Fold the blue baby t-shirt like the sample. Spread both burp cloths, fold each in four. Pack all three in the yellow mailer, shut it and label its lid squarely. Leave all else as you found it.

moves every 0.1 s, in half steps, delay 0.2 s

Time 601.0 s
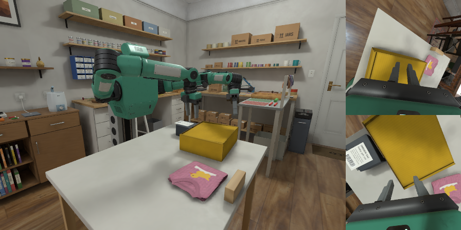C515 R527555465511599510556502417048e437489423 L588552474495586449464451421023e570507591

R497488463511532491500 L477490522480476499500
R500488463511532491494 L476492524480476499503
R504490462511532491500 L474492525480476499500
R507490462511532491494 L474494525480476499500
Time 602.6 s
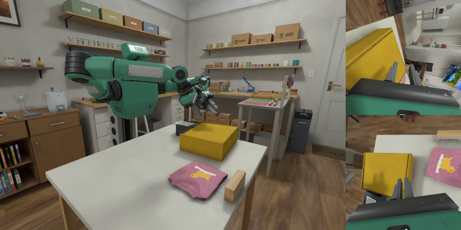C515 R532548436548587511469529409000e414492414 L566552491547545424507412452030e571516620

R500498494506518495500 L463514509482476497500
R499500498 L465516509482476497500
L470514508482476497500
L473510508479476497500
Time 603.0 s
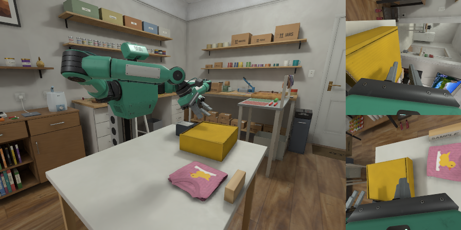C515 R533548434554584508456536418000e412491414 L558555493561533428513406467030e572524613

L476508505479478497500
L480506504482478497500
L488502505490486498500
hold
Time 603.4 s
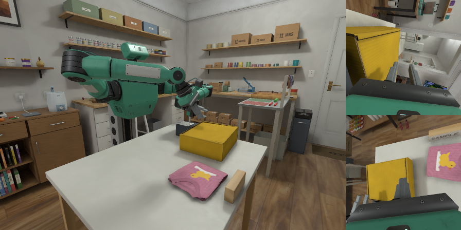C515 R533548434554584507456535418000e412491414 L553558495573522435515402484030e572533602

R498496501
hold
hold
hold
